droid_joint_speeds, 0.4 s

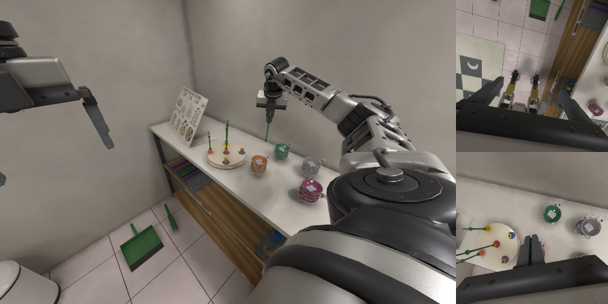R joints 65 82 -46 80 -116 96 55, 414 -626 247, 16 -33 -93, -89 -45 1, 2. L joints 125 9 -95 79 124 -97 71, 403 -14 373, 0 0 -100, 0 -100 0, 110. Torso joints 413. Base. Head -45 35. Camera 102 -63 504, 58 -58 -57, -71 -71 0

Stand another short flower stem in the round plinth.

[0.13, -0.45, -0.01, -0.29, -0.21, -0.07, -0.35, 1.00, 0.00, 0.00, 0.00, 0.00, 0.00, 0.00, 0.00, 0.00, 0.000, 0.000, 0.000, 0.000, 0.00, 0.00]
